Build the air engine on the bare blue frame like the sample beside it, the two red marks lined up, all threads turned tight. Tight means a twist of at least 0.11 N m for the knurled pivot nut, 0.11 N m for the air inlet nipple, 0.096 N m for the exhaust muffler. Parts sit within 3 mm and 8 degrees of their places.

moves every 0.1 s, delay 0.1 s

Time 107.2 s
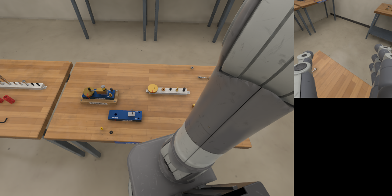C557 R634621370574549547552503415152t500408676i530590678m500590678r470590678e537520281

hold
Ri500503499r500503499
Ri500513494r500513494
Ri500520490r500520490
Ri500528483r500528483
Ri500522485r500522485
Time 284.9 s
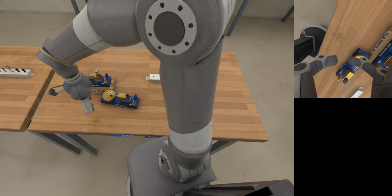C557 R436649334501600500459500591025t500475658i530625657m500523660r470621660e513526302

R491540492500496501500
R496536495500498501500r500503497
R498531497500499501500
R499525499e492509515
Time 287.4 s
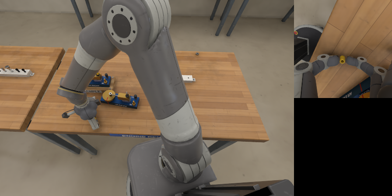C557 R434678332500600500456500590012t500480658i530625657m500516660r470625657e499537318

Rt500504500m500495500
Rt500500499i500499501m500499499r500499501
Rt500501498i500494505m500496497r500494505
Ri500493506r500493506
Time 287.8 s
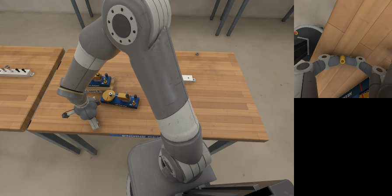C557 R434678332500600500456500590010t500481658i530623658m500514660r470623658e499537318

Rt500503499i500492506m500495498r500492506
Ri500492506r500492506
Ri500492506r500492506
Ri500492505r500492505
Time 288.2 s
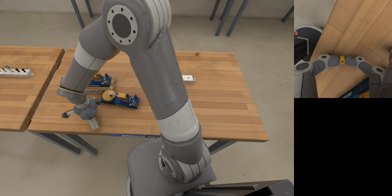C557 R433678332500600501456499590009t500481657i530616664m500513660r470615664e499536318

Ri500492505m500495498r500492505
R501501499i500492505r500492505
R501499499i500492505r500492505
R501496499
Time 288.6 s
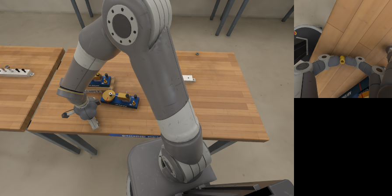C557 R433677332500600502456498590009t500481657i530610668m500513660r470610668e500536317

R501494499i500492505r500492505
R501491500i500493504r500493504
R505487505499499500500
R511483511
